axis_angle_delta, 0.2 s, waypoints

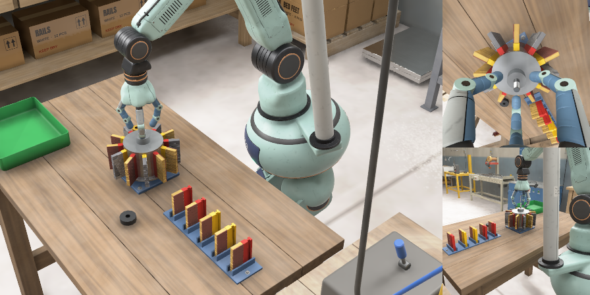R 392 118 160, -1 0 -100, -80 59 0, 53, tips 0 -34 146, 29 17 146, -30 17 146. Base. Camera 528 1509 1120, -20 -78 -60, -97 25 0

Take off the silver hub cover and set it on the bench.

position: 0.1 0.2 -2.3; rotation: 0.97 -0.24 -0.11 0.4; gripper: 5.3; thumb: 0.0 -0.1 0.0; index: 0.0 0.0 0.0; middle: -0.1 0.0 0.0
base: 0.0 0.0 0.0
